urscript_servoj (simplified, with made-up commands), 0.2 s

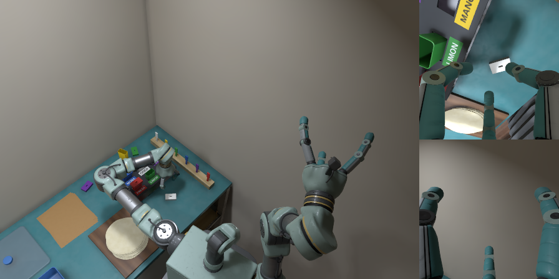R joints 164 -16 33 56 33 -147 165, 230 -145 982, 96 21 18, 27 -86 -44, 142, tips 0 -82 147, 71 41 147, -71 41 147. L joints 101 85 -99 118 -126 112 -46, 352 460 119, 0 1 -100, 75 -67 -1, 58, tips 0 37 146, 32 -18 147, -32 -18 147. Torso joints 380. Base. Camera -350 -123 1533, 58 29 -76, 52 -85 7
right: servoj([2.8609, -0.2709, 0.5790, 0.9790, 0.5802, -2.5600, 2.8754])
right: rq_move(0)
right: set_thumb([0.000, -0.082, 0.147])
right: set_index([0.071, 0.041, 0.147])
right: set_middle([-0.071, 0.041, 0.147])
left: servoj([1.7609, 1.4901, -1.7286, 2.0568, -2.1922, 1.9480, -0.7993])
left: rq_move(152)
left: set_thumb([0.000, 0.037, 0.146])
left: set_index([0.032, -0.018, 0.147])
left: set_middle([-0.032, -0.018, 0.147])
set_torso([0.380])
set_base([0.000, 0.000, 0.0000])

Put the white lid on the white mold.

right: servoj([2.8585, -0.2769, 0.5845, 0.9906, 0.5800, -2.5704, 2.8775])
left: servoj([1.7133, 1.4462, -1.8291, 2.1677, -2.1750, 1.7696, -0.7043])
left: set_index([0.032, -0.019, 0.147])
left: set_middle([-0.032, -0.018, 0.146])
set_torso([0.381])
set_base([0.000, 0.000, -0.0003])
